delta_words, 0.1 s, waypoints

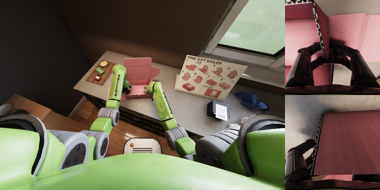R 76 724 469, -3 86 50, -100 0 -5, 32, tips 18 -27 130, 18 21 128, -18 16 129, -18 -25 131. L -153 726 459, 1 100 0, -100 1 2, 0, tips 18 -3 137, 18 -16 143, -18 -8 124, -18 9 125. Base. Head 0 60. Camera 745, 0 87 50, 100 0 0

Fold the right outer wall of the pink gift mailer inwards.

R right 3 away 1 tipaway 1 close 21t500508498i500487497m500487496r500509495 L down 1 away 1 tipnear 1 tipleft 1t500492494i500512496m500509495r500490494 B500500500 E504499
